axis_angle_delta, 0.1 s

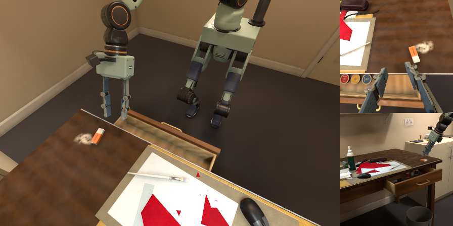R 747 -161 206, 50 13 -86, 24 -97 -1, 47. Camera 974 160 638, -55 -29 -78, -47 89 0

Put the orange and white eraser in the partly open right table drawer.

position: 2.5 -3.7 -1.2; rotation: 0.17 -0.95 0.27 3.7
